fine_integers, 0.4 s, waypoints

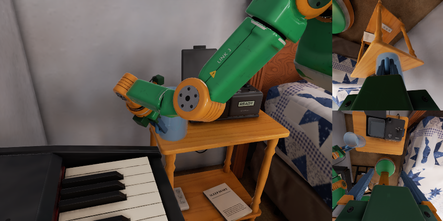R 329 -14 1005, 0 0 -100, 0 -100 0, 80. L 379 297 627, 40 -46 -79, 76 65 1, 11. Camera -235 458 1015, 86 -24 -46, -26 -96 2
32872,-1357,100509,31395,-11,-19,8000,37911,29682,62667,10594,22804,-3540,1146

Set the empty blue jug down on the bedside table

32876,-1366,100508,31405,-8,-5,8000,37908,29645,62590,10665,22825,-3455,4266
